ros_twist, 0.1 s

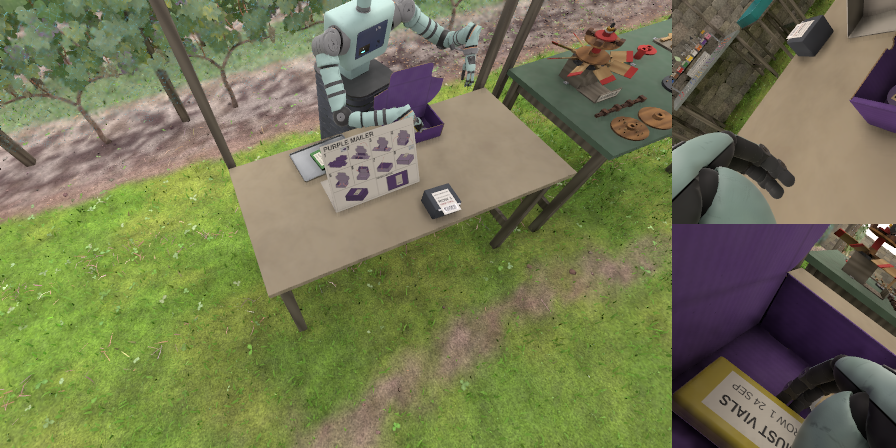R 437 2 798, -20 6 -98, 29 96 0, 51, tips 13 7 104, 18 71 105, 3 71 105. L 484 280 973, 0 0 -100, -87 50 0, 40, tips 13 -13 104, 18 -65 105, 3 -65 105. Base. Camera 1211 -1077 1964, -43 31 -85, 63 78 -3

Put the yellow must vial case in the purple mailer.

right_twist: {linear: {x: 0.000, y: 0.000, z: 0.000}, angular: {x: 0.00, y: 0.00, z: 0.00}}
right_gripper: {position: 0.056}
right_thumb: {thumb_x: 0.000, thumb_y: -0.010, thumb_z: 0.000}
right_index: {index_x: 0.000, index_y: 0.012, index_z: 0.000}
right_middle: {middle_x: 0.000, middle_y: 0.011, middle_z: 0.000}
left_twist: {linear: {x: 0.000, y: 0.000, z: 0.000}, angular: {x: 0.00, y: 0.00, z: 0.00}}
left_gripper: {position: 0.040}
left_thumb: {thumb_x: 0.000, thumb_y: 0.000, thumb_z: 0.000}
left_index: {index_x: 0.000, index_y: 0.000, index_z: 0.000}
left_middle: {middle_x: 0.000, middle_y: 0.000, middle_z: 0.000}
cmd_vel: {linear: {x: 0.000, y: 0.000}, angular: {z: 0.00}}
